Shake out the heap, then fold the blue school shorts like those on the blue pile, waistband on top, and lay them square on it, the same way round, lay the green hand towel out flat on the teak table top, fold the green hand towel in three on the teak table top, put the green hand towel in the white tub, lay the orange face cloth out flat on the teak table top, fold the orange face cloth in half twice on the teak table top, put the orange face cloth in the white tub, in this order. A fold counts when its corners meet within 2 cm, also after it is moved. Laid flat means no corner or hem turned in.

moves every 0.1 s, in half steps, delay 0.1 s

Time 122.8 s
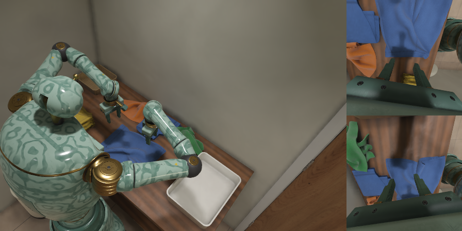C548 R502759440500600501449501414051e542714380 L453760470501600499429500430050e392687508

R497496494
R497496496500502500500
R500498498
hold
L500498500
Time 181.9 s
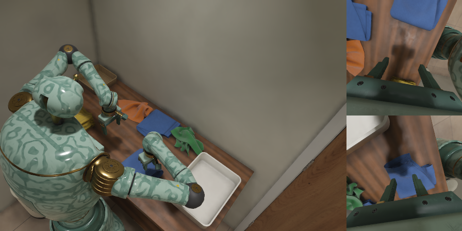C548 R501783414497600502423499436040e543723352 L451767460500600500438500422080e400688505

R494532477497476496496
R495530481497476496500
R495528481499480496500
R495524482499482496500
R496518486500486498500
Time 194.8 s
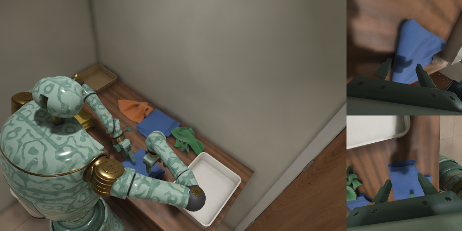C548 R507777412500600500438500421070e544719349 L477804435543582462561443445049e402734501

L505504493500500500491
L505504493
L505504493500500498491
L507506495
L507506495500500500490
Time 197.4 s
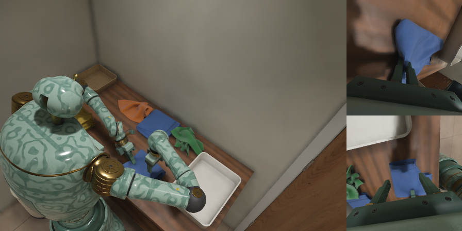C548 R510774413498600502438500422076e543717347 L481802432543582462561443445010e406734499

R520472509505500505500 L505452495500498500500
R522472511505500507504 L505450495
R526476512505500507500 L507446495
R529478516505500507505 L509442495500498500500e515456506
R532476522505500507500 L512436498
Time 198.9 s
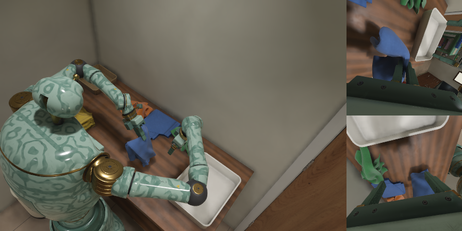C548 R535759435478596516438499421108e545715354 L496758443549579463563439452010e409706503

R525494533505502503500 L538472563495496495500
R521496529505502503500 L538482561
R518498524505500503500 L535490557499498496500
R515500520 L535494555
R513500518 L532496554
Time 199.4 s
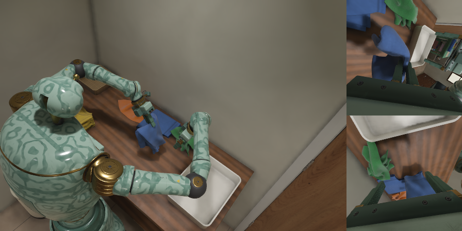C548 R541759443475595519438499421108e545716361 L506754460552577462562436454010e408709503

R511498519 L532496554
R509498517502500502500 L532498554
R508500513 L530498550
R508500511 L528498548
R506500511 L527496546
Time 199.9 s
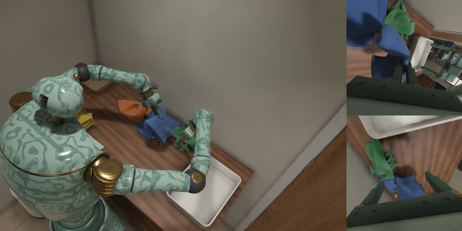C548 R544759447474594520438500421108e544716366 L515753474552577462562436454010e414711500

R503498510500500502500 L525496547
R503498506 L525498543
R501500504 L522498539
R501500504502500500500 L519498535
L517498532
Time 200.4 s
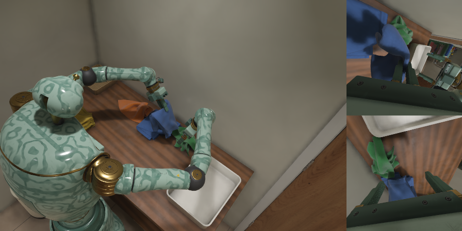C548 R545759449473594521438500421108e544717368 L521753486551577462562436454010e421712495

R498498500 L511498519
hold
hold
hold
hold
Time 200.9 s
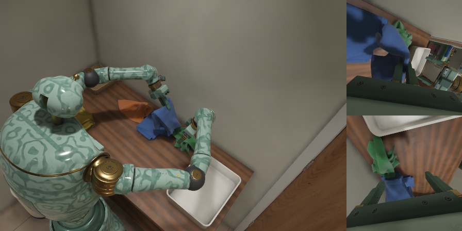C548 R545759450473594521438500421108e544717368 L523753488552577462562436454010e423712493

hold
hold
hold
hold
hold
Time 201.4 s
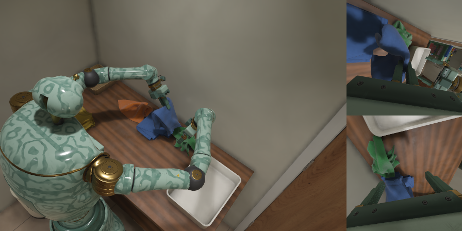C548 R545759450473594521438500421108e544717368 L523753488552577462562436454010e423712493

hold
hold
hold
hold
hold
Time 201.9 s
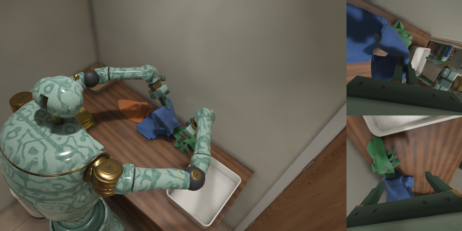C548 R545759450473594521438500421108e544717368 L523753488552577462562436454010e423712493

hold
hold
hold
hold
hold
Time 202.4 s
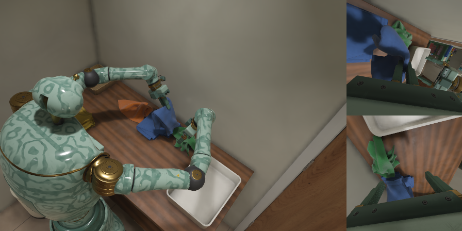C548 R545759450473594521438500421108e544717368 L523753488552577462562436454010e423712493

hold
hold
hold
hold
hold
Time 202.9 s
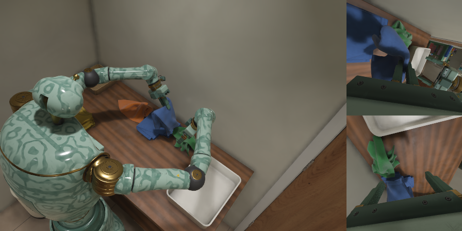C548 R545759450473594521438500421108e544717368 L523753488552577462562436454010e423712493

hold
hold
hold
hold
hold
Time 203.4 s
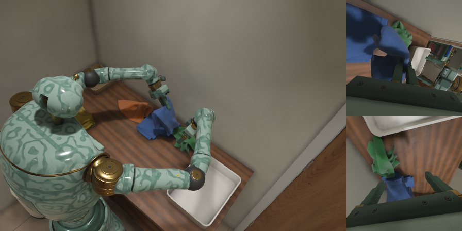C548 R545759450473594521438500421108e544717368 L523753488552577462562436454010e423712493

hold
hold
hold
hold
hold
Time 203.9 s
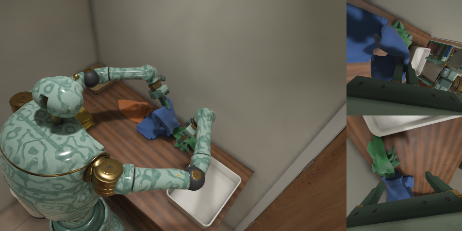C548 R545759450473594521438500421108e544717368 L523753488552577462562436454010e423712493

hold
hold
hold
hold
hold
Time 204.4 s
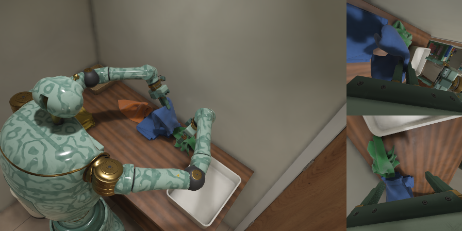C548 R545759450473594521438500421108e544717368 L523753488552577462562436454010e423712493

hold
hold
hold
hold
hold
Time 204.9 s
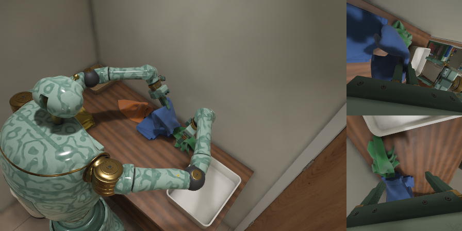C548 R545759450473594521438500421108e544717368 L523753488552577462562436454010e423712493

hold
hold
hold
hold
hold
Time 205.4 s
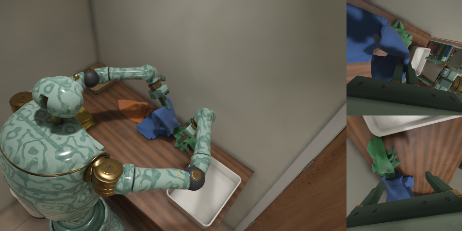C548 R545759450473594521438500421108e544717368 L523753488552577462562436454010e423712493

hold
hold
hold
hold
hold
hold
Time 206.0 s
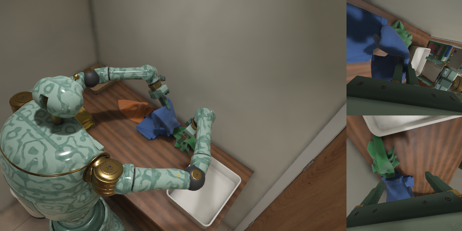C548 R545759450473594521438500421108e544717368 L523753488552577462562436454010e423712493

hold
L498498500
L494498503 B500498500
L491498505 B500495500
L489498508 B500492500
L487498508 B500491500
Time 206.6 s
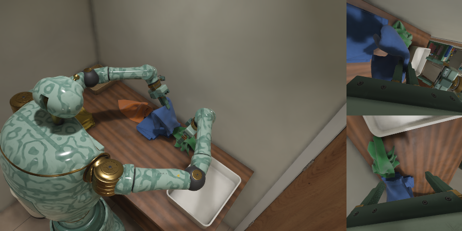C548 R546759449473594521438500421108e546717367 L522753488552577462562436454010e423712493

L481498511 B500489501
L478498515 B500487501
L478498515 B500486500
L476498516 B500486500
L476498516e476496516 B500485500
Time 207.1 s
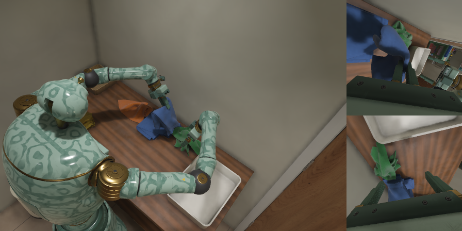C548 R551759445473594521438500421108e551717363 L522753488552577463562436454010e423713493

L474498518e478494515 B500484501
Re502492500 L474498518 B500484501
L476498518 B500485500
L476498518 B500486500
L478498515 B500487501
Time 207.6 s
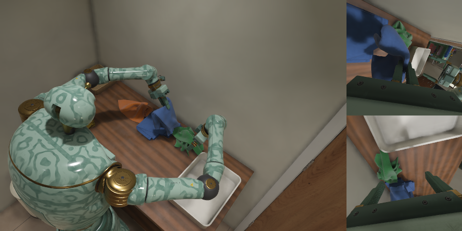C548 R558759440473594521438500421108e558716357 L522753488552577463562436455010e423712492

L480498513 B500488501
L481498511 B500490500
L485498508 B500492500
L489498506 B500494500
L493498505 B500496500
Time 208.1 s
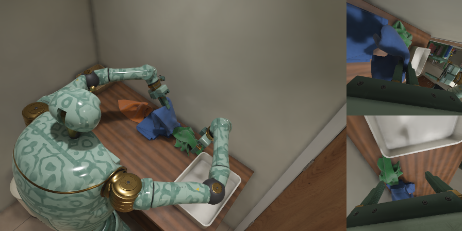C548 R562759437473594521439500421108e562716355 L522753488552577463562436455010e423713491

hold
hold
hold
hold
hold
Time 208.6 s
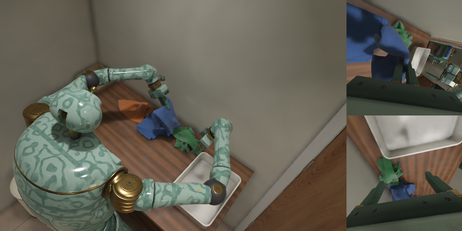C548 R562759436473594521439500421108e562716354 L522753488552577463562436455010e423713490

hold
L502498498505500503500
L505496495509500509500
L509496493512498512500
L513496492514498514500
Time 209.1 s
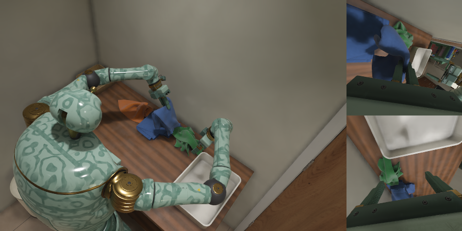C548 R562759436473594521439500421108e562716354 L523753488549581466565441452010e427710489

L513494492517498516500
L513494490519500517500
L515496490519500517500
L515496490519498517500
L515494490519498517500
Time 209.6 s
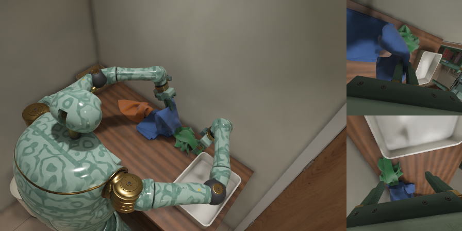C548 R562759436473594521439500421108e562716354 L527752485535591480573460445010e437703482

L513494490519498515500
L513496492517498516500
L511496492514500514500
L511496492514500512500
L509496495512498510500
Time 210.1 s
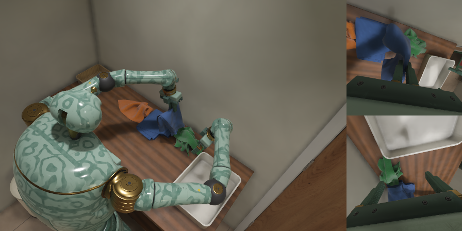C548 R563759436473594521439500421108e562716354 L531751483522598496578480441009e448699472

hold
L500498498502500502500
hold
hold
hold
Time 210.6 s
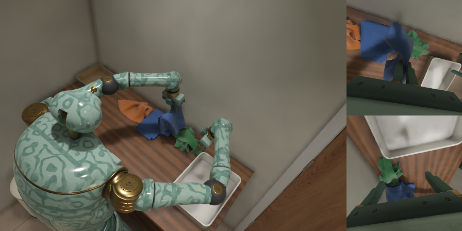C548 R562759436473594521439500421108e562716354 L532751483518598500579486440009e451698469

hold
hold
hold
hold
hold
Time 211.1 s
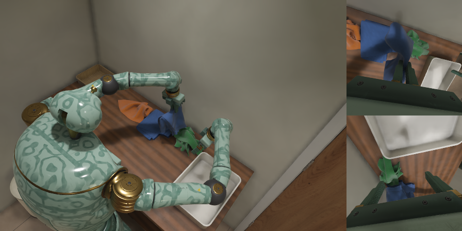C548 R562759436473594521439500421108e562716354 L532751483518598500579486440009e451698469

hold
hold
hold
hold
hold
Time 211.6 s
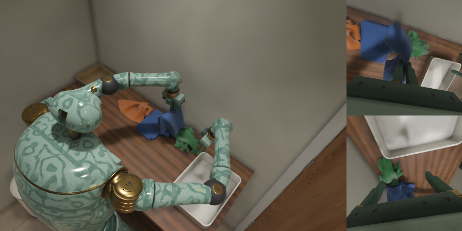C548 R562759436473594521439500421108e562716354 L532751483518598500579486440009e451699469

hold
hold
hold
hold
hold
